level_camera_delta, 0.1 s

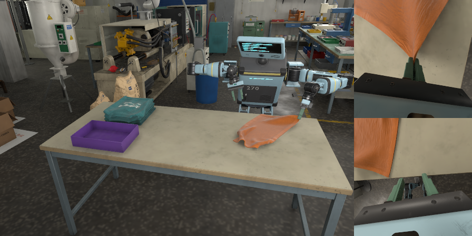R 427 665 1720, 21 95 -24, -94 26 21, 46. L 795 737 1518, -33 91 -25, 44 38 81, 3. Base. Camera 788, -1 43 90, 100 3 0

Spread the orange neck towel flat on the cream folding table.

R501500500 L514502490503503503498 B500500500
